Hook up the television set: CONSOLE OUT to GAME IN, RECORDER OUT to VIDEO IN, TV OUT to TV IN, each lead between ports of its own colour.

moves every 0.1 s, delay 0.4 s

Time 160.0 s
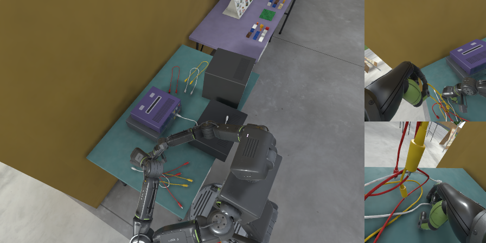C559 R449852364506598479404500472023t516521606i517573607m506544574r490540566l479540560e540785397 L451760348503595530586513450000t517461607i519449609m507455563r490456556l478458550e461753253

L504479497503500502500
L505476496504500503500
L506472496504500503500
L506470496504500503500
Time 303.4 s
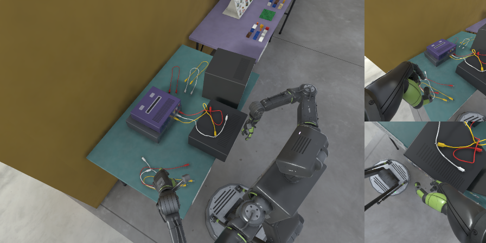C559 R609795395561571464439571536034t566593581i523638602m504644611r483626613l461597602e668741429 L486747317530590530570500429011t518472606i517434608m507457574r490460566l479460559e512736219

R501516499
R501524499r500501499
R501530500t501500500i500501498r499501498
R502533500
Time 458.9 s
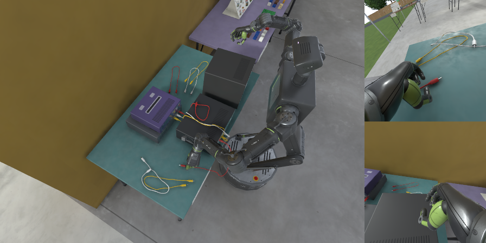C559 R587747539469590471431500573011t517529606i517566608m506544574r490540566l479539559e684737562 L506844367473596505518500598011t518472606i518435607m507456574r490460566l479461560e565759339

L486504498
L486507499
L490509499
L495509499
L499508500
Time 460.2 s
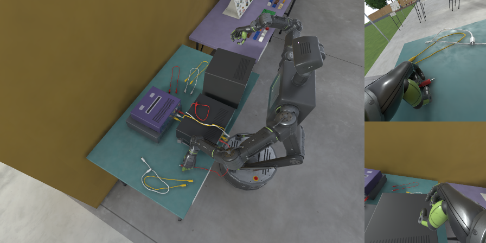C559 R587747539469590471431500573011t517529606i517566608m506544574r490540566l479539559e684737562 L500851367473596505518500598011t518472606i518435607m507456574r490460566l479461560e563763344

L500503500
L500503500
L501503499
L501503499
L501499499
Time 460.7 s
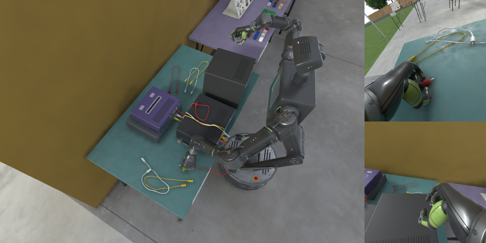C559 R587747539469590471431500573011t517529606i517566608m506544574r490540566l479539559e684737562 L501852366473596505518500598011t518472606i518435607m507456574r490460566l479461560e563763345

hold
hold
L500499500
hold
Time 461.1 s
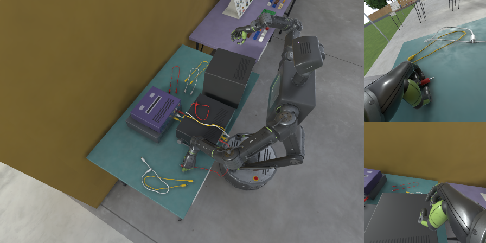C559 R587747540469590471431500573011t517529606i517566608m506544574r490540566l479539559e684737562 L500853367473596505518500598011t518471606i518435607m507456574r490460566l479461560e563764345

hold
L501499498t500496500i500504500
L501499497t500495500
L501499497i500505500
Li501505500
Lt500499500i501505500
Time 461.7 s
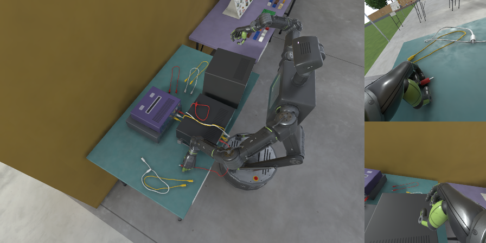C559 R587747539469590471431500573011t517529606i517566608m506544574r490540566l479539559e684737562 L500853367473596505518500598011t518471606i518435607m507456574r490460566l479461560e563764345

L501500500t500498500i501505500
Lt500499499i500502499
Lt501492495i501508495m500500497r500499498l500500498
Lt502485491i503514490r500500497
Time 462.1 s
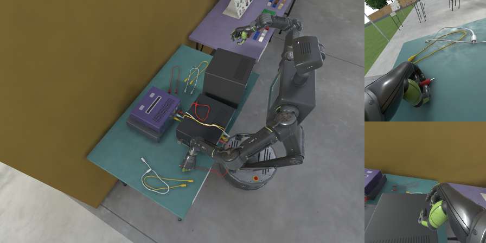C559 R587747539469590471431500573011t517529606i517566608m506544574r490540566l479539559e684737562 L500853366473596505518500598004t518467606i518440608m507456574r490460566l479461560e563764345

Lt502484491i503514491m500500497r500500497l501500497
L500497499t502483491i503516491m500500497r500500497
L501494499m500500497r500500497l501499498
L501490499m500500497r500500497l500500498
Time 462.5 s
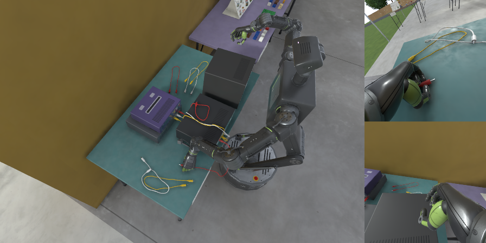C559 R587747539469590471431500573011t517529606i517566608m506544574r490540566l479539559e684737562 L501853366473596505518500598002t518466606i518443607m507456573r490460565l479461559e563764345

L501489500i503516490m500500497r500500497l500500498
L500493500
Lm500500497r500499497l500499498
hold
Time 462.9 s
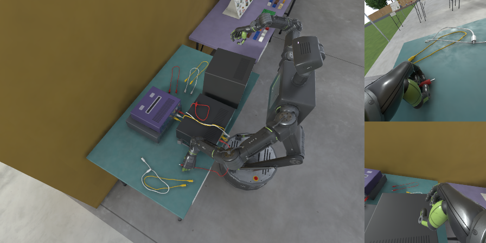C559 R587747539469590471431500573011t517529606i517566608m506544574r490540566l479539559e684737562 L501852366473596505518500598000t518465605i519444607m507456568r490460561l479460555e563763344

hold
Lm500499498r500499499l500499498
L502496499
L505485498501501500500
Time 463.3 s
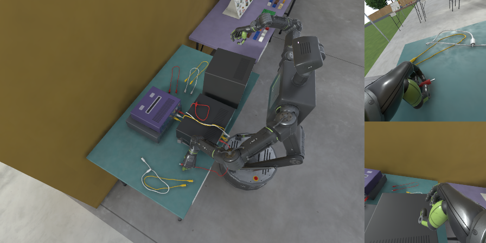C559 R587747539469590471431500573011t517529606i517566608m506544574r490540566l479539559e684737562 L500850366473596505518500598000t518465606i519444607m507456565r490459558l478460553e563762343

L507472497r499499499
L510459497501502500500
L514451497501504499500e512472474
L516448497502507499500
L517448497503509498500
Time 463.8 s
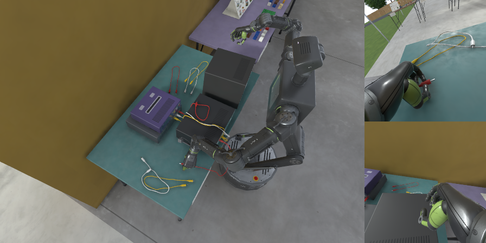C559 R587747539469590471431500573011t517529606i517566608m506544574r490540566l479539559e684737562 L502844365473596506518499598000t518465605i519444607m507455563r490458556l478459551e565759339

L518448498503511497500
L519449498504512496500
L520451498504514496500
L521451499504517496500
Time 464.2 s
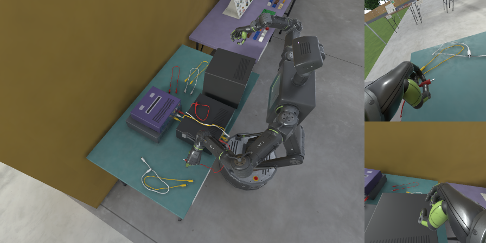C559 R587747539469590471431500573011t517529606i517566608m506544574r490540566l479539559e684737562 L507825364475596510526497597000t518465605i519444607m507455563r489458556l478459551e569750330

L521454501505518495500
L521457502505517494500
L521459504504517494500
L521461507504518494500
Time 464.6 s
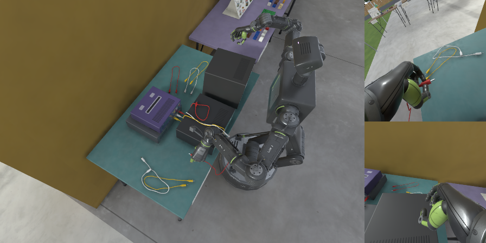C559 R587747539469590471431500573011t517529606i517566608m506544574r490540566l479539559e683737563 L516803364483597519544490589000t518465605i519444607m507455563r489458556l478459551e581742319

L522463511504517493500
L523465515504517492500
L524469521505517492500
L526473527505516492500
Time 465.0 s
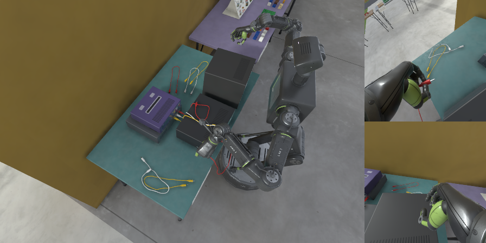C559 R587747539469590471431500573011t517529606i517566608m506544574r490540566l479539559e683737563 L527782366500596529567478571000t518465605i519444607m507455563r489458556l478459551e593738311

L527477533505515491500e488489507
L527481538505514491500
L527484543504512492500
L526489545503510492500
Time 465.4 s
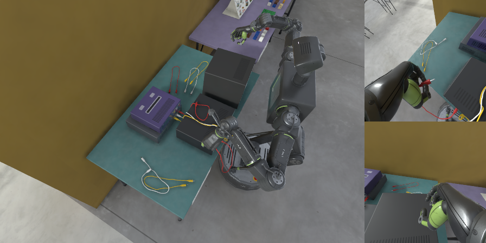C559 R587747539469590471431500573011t517529606i517566608m506544574r490540566l479539559e683737563 L539768375518592534579466551000t518465605i519444607m507455563r489458556l478459551e593736311

L523493547503507494500
L520497549502504496500
L516502551501501499500e467485532
L510508550501497501500
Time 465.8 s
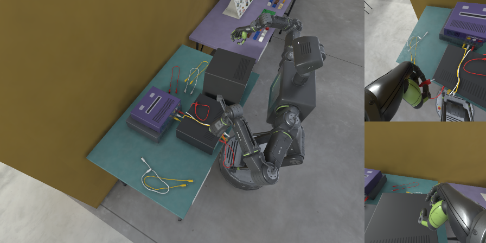C559 R587747539469590471431500573011t517529606i517566608m506544574r490540566l479539559e684737563 L550762391534588534582455535000t518465605i519444607m507455563r489458556l478459551e586731315

L501514547501492503500
L492520543502488504500
L483525537502485505500
L477528531502483507500
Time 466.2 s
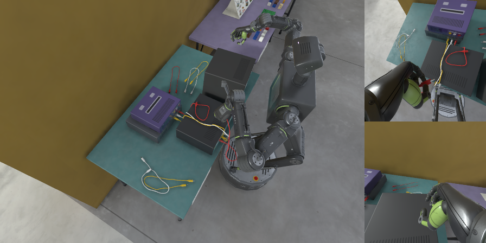C559 R587747539469590471431500573011t517529606i517566608m506544574r490540566l479539559e683737563 L558762416538586534582452531000t518465605i519444607m507455563r489458556l478459551e569724332

L473529527501482507500
L471529524500482507500
L469531523500482506500e486511534
L468533521500483505500e489511534
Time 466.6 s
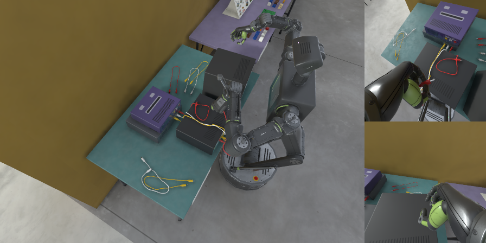C559 R587747540469590471431500573011t517529606i517566608m506544574r490540566l479539559e683737563 L551773433523588542577457547000t518465605i519444607m507455563r489458556l478459551e558725348

L466534518499485504500
L465535516498486502500
L465535514499487500500
L465537512499489499500
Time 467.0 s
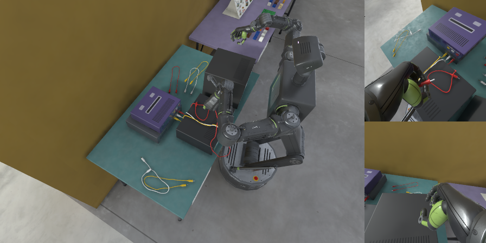C559 R587747540469590471431500573011t517529606i517566608m506544574r490540566l479539559e684736562 L539785443507589545567462564000t518465605i519444607m507455563r489458556l478459551e553729360

L467535510499491499500
L472534509499494499500
L478528507500496500500e501515520
L484522505e501510517
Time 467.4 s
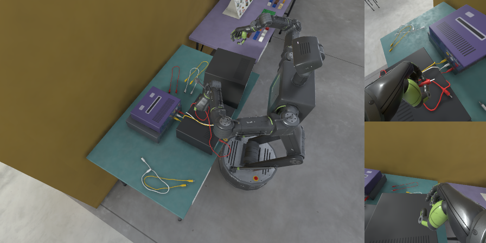C559 R587747540469590471431500573011t517529606i517566608m506544574r490540566l479539559e683737563 L524802451496590543553465577000t518465605i519444607m507455563r489458556l478459551e550737374

L492512502e501506509
hold
L500498498
hold
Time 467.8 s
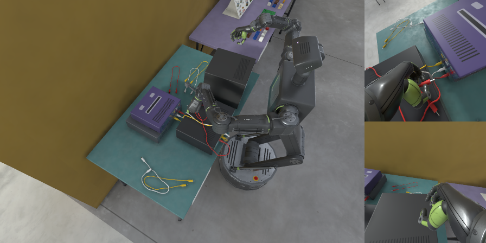C559 R587747540469590471431500573011t517529606i517566608m506544574r490540566l479539559e684737562 L512816457494591542546465582000t518465605i519444607m507455563r489458556l478459551e550746386

hold
hold
hold
hold
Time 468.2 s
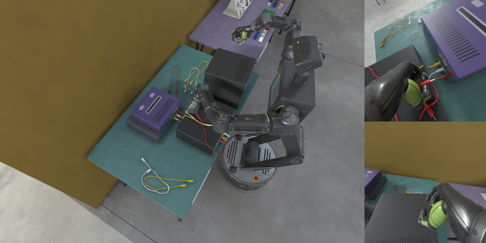C559 R587747540469590471431500573011t517529606i517566608m506544574r490540566l479539559e684736562 L511817457494591542546465582000t518465605i519444607m507455563r489458556l478459551e550747387

L496499501
L490500504500499500500
L486502507
L484504508
L485507507499500500500
L488510505
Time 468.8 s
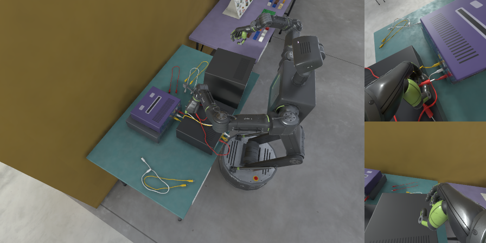C559 R587747540469590471431500573011t517529606i517566608m506544574r490540566l479539559e684736562 L510817457494591542546466582000t518465605i519444607m507455563r489458556l478459551e550747387

L493510503500499500500
L498509501
L500505499
hold
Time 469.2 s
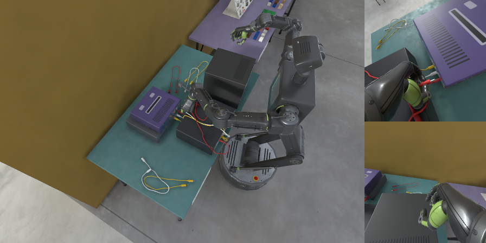C559 R587748540469590471431500573011t517529606i517566608m506544574r490540566l479539559e684736562 L503820461494591541546466582000t518465605i519444607m507455563r489458556l478459551e551749394

hold
hold
L498499501
L495500503
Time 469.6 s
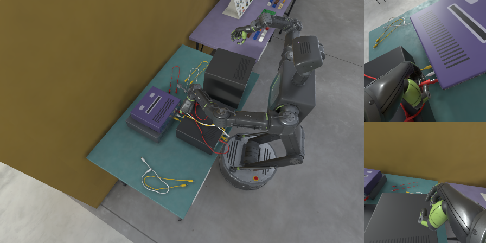C559 R587747540469590471431500573011t517529606i517566608m506544574r490540566l479539559e684736562 L502824462494591541545466583000t517465606i519444607m507455563r489458556l478459551e552752398

L495500504501499500500
L496499503
L496498502500498500500
L496499502
L497499502500499500500
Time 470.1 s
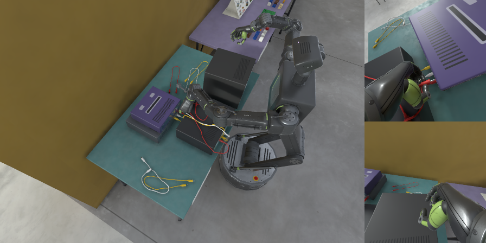C559 R587747540469590471431500573011t517529606i517566608m506544574r490540566l479539559e684736562 L500824463494591541545466583000t517465605i519444607m507455563r489458556l478459551e553753400

hold
L499499500
hold
L499499500500499500500
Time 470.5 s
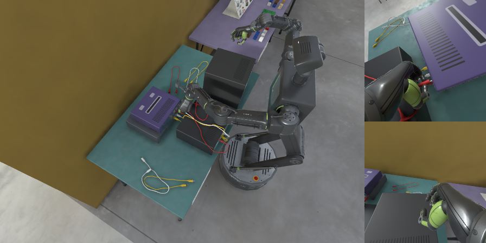C559 R587747539469590471431500573011t517529606i517566608m506544574r490540566l479539559e684736562 L499824463493591541543466584000t516464605i519444607m507455563r489458556l478459551e553753402

L497499501500497499500
L495498503499495498500
L494498504499493498500
L493499504499493498500
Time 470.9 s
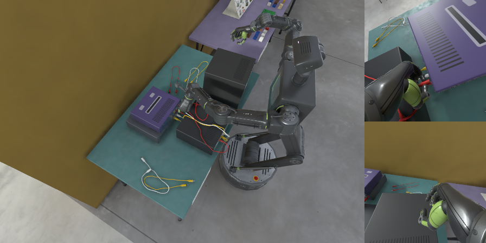C559 R587747540469590471431500573011t517529606i517566608m506544574r490540566l479539559e683736563 L498824464493591541542466584000t516465605i519444607m507455563r489458556l478459551e554753403

L492499505499493498500
L492499505499493498500
L492499505499495499500
L495500503499496499500
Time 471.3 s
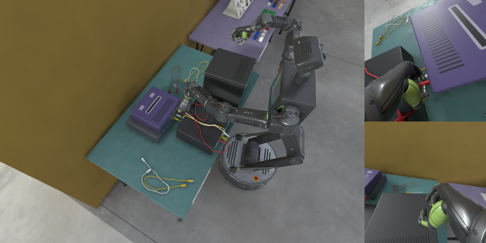C559 R588747539469590471431500573011t517529606i517566608m506544574r490540566l479539559e683736563 L498824464492592539536466587000t515464605i519443607m507455563r489458556l478459551e555754408

hold
hold
hold
L499499500t506487494i503513493r500499500
